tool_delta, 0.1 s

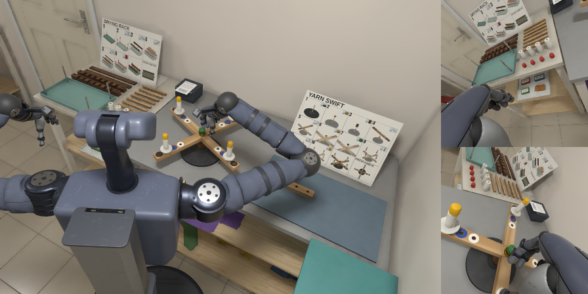R 4 766 890, 0 100 0, -42 0 91, 37, tips 15 21 125, 23 73 126, 6 73 125, -10 40 66, -21 39 59. L -581 767 831, 0 100 0, -1 0 -100, 96, tips 15 12 123, 21 -106 124, 4 -106 125, -13 -107 122, -28 -104 102. Base. Camera 1009, 5 69 72, 100 -7 0

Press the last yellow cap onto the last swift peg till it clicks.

R450474507500500490500t500500500i500500500m500500500r500500500l500500500 L500500500500500500500 B500500500
